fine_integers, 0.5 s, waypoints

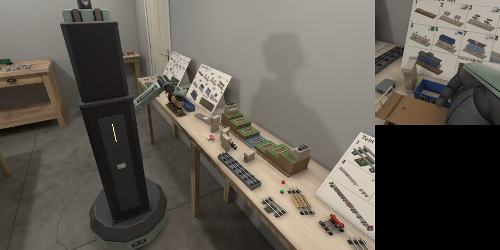R 132 -476 86, 51 2 -86, 4 -100 0, 32, tips 19 20 149, 19 88 150, 8 55 76, -13 52 67. Base. Camera -1223 39 692, 79 -36 -50, -42 -91 -1
13204,-47606,8556,-30213,-541,-8302,3207,1938,2027,14862,1935,8836,14961,827,5451,7563,-1340,5222,6685,0,0,0

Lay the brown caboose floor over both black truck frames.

12548,-47649,6868,-30152,-505,-8235,1675,2109,4045,14546,2194,6957,14579,830,5373,7632,-1339,5230,6687,4,1,-3
